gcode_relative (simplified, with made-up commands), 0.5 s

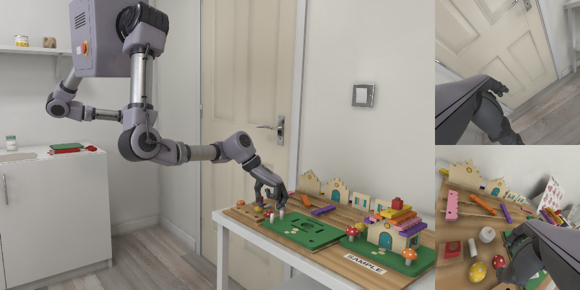R 361 -421 850, 0 0 -100, 70 -71 0, 41, tips 15 19 124, 23 75 125, 5 75 125, -11 40 66, -27 38 59. L 329 387 892, 0 1 -100, -100 0 0, 96, tips 15 12 123, 26 -105 124, 5 -106 125, -16 -106 122, -40 -102 103. Base. Camera -386 -1149 1237, 58 79 -18, 81 -59 1

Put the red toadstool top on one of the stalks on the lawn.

T1 G91 G1 X-0.6 Y-0.3 Z-24.0 A0.0 B0.0 C-0.5 S40.9
